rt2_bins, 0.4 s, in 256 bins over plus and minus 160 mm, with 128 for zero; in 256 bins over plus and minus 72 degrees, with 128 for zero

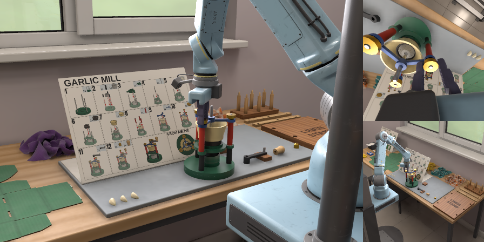R 458 80 944, 0 0 -100, -61 79 0, 27. Base. Camera -412 693 1252, 81 -50 -29, -52 -85 1

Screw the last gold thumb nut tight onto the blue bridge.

0 127 128 128 128 128 116 199 128 128 128
